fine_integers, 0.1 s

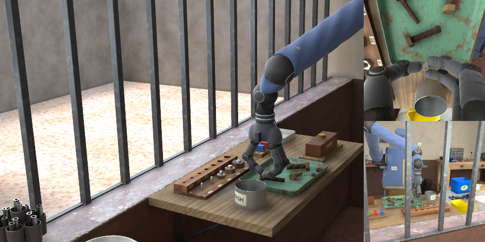R 658 200 50, 0 0 -100, -97 -24 0, 6, tips 0 -16 158, 15 13 160, -15 12 159. Base. Camera -480 1351 684, 78 -57 -27, -60 -80 -4
65753,19952,4965,-24730,19305,7,644,0,-1625,15776,1517,1342,15972,-1517,1195,15947,0,0,0

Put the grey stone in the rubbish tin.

63560,24526,7893,-24761,19313,6,0,0,-1333,15673,1517,1092,15872,-1517,1078,15905,-3,-7,-2
